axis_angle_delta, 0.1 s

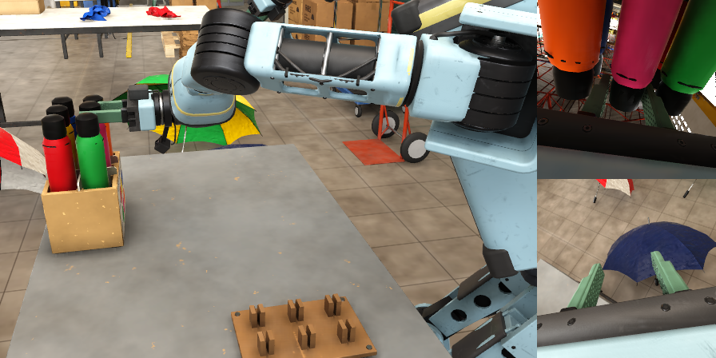R 665 -395 322, 73 -23 -64, -29 -96 2, 65. L 732 207 241, 83 56 1, -56 83 0, 42. Base. Camera 81 968 548, 33 -85 -42, -93 -36 1

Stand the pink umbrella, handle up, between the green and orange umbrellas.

right position: 0.0 0.0 0.0
left position: 0.0 0.0 -0.5; rotation: 0.13 -0.31 -0.94 0.1; gripper: 5.7
base: 0.0 0.0 0.0
